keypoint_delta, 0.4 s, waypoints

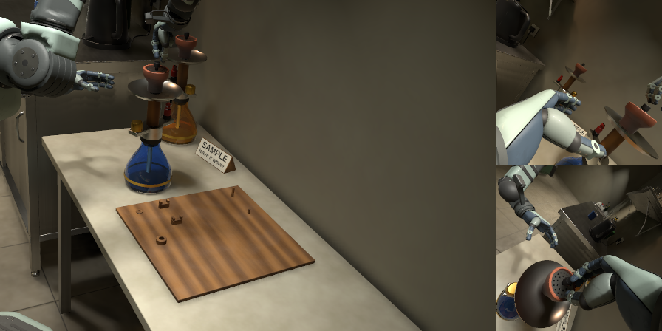R -157 446 1381, 1 100 1, -45 0 89, 16, tips 13 24 105, 20 52 106, 6 54 106, -8 36 47. L -313 563 1430, 97 1 -24, -24 0 -97, 76, tips 12 5 104, 18 -83 105, 3 -84 105, -10 -83 102. Base. Camera 834, 7 46 88, 99 -15 0

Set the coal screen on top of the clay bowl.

R550487452513500474487500525t500485500i500518500m500515499r500498508 L499500501t500500500i500499500m500500500r500500500 B500500500
